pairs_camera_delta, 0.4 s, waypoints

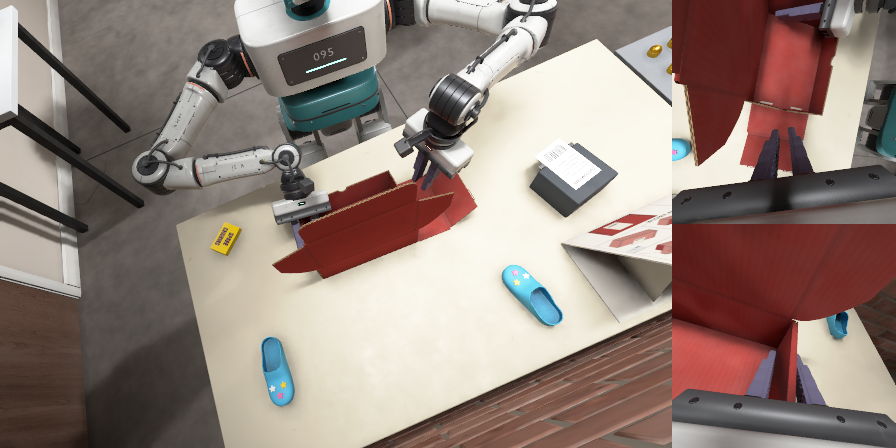R -49 93 882, 23 95 24, -94 28 -21, 31. L 190 -97 803, 3 36 93, -63 -71 30, 17. Base. Camera 1673, -17 -39 -91

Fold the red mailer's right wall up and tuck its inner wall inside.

R: position x=-2 y=+12 z=+11 rotation rx=-2.7 ry=+0.0 rz=+1.2 grip=-1 | L: position x=+59 y=-32 z=+3 rotation rx=+0.5 ry=-20.0 rz=-21.2 grip=-8 | base forward=+0 left=+0 turn_left=+0.0
